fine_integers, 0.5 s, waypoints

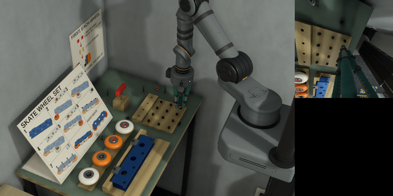R 425 -183 60, 0 0 -100, -49 -87 0, 20. Base. Camera -27 1135 1304, 32 -68 -66, -90 -43 1
42512,-18307,6028,30382,-7908,-42,1977,0,0,0

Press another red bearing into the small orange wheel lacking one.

49602,-463,7521,30378,-7937,-48,44,2,0,0
